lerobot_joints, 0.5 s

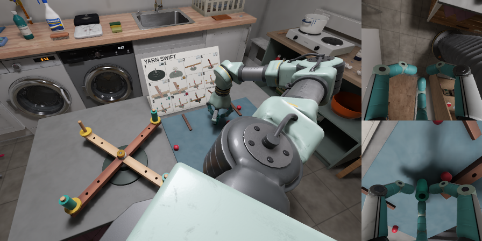R joints 101 110 -123 97 -120 81 -9, 194 -647 48, 0 0 -100, -91 42 0, 34, tips 0 -25 132, 22 12 133, -21 13 132. L joints 119 65 -105 123 -111 114 -69, 382 317 295, 0 0 -100, 3 -100 0, 22, tips 0 19 133, 17 -10 133, -16 -9 133. Torso joints 451. Base. Head -61 47. Camera 62 -71 637, 33 -59 -73, -87 -49 0
{"right_j1.pos": 101.1, "right_j2.pos": 109.9, "right_j3.pos": -122.7, "right_j4.pos": 96.7, "right_j5.pos": -119.8, "right_j6.pos": 81.0, "right_j7.pos": -9.1, "right_grip.pos": 24, "right_thumb_x.pos": 0.0, "right_thumb_y.pos": -24.9, "right_thumb_z.pos": 132.3, "right_index_x.pos": 21.5, "right_index_y.pos": 12.4, "right_index_z.pos": 132.5, "right_middle_x.pos": -21.2, "right_middle_y.pos": 12.5, "right_middle_z.pos": 132.2, "left_j1.pos": 119.3, "left_j2.pos": 64.7, "left_j3.pos": -105.2, "left_j4.pos": 122.6, "left_j5.pos": -111.0, "left_j6.pos": 113.9, "left_j7.pos": -69.3, "left_grip.pos": 16, "left_thumb_x.pos": 0.0, "left_thumb_y.pos": 18.9, "left_thumb_z.pos": 132.8, "left_index_x.pos": 17.0, "left_index_y.pos": -9.6, "left_index_z.pos": 132.7, "left_middle_x.pos": -16.4, "left_middle_y.pos": -9.5, "left_middle_z.pos": 132.9, "t1.pos": 451.5, "forward.pos": 0.0, "left.pos": 0.0, "turn_left.pos": 0.0, "pan.pos": -60.6, "tilt.pos": 47.0}

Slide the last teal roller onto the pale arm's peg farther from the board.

{"right_j1.pos": 101.6, "right_j2.pos": 109.4, "right_j3.pos": -124.7, "right_j4.pos": 96.0, "right_j5.pos": -119.1, "right_j6.pos": 78.9, "right_j7.pos": -8.4, "right_grip.pos": 22, "right_thumb_x.pos": 0.0, "right_thumb_y.pos": -22.4, "right_thumb_z.pos": 132.3, "right_index_x.pos": 19.6, "right_index_y.pos": 11.5, "right_index_z.pos": 132.6, "right_middle_x.pos": -19.3, "right_middle_y.pos": 11.6, "right_middle_z.pos": 132.2, "left_j1.pos": 119.3, "left_j2.pos": 64.7, "left_j3.pos": -105.2, "left_j4.pos": 122.6, "left_j5.pos": -111.0, "left_j6.pos": 113.9, "left_j7.pos": -69.3, "left_grip.pos": 16, "left_thumb_x.pos": 0.0, "left_thumb_y.pos": 19.4, "left_thumb_z.pos": 133.1, "left_index_x.pos": 16.9, "left_index_y.pos": -9.5, "left_index_z.pos": 132.7, "left_middle_x.pos": -16.3, "left_middle_y.pos": -10.1, "left_middle_z.pos": 133.2, "t1.pos": 451.4, "forward.pos": -0.2, "left.pos": -0.1, "turn_left.pos": 0.0, "pan.pos": -60.6, "tilt.pos": 47.0}
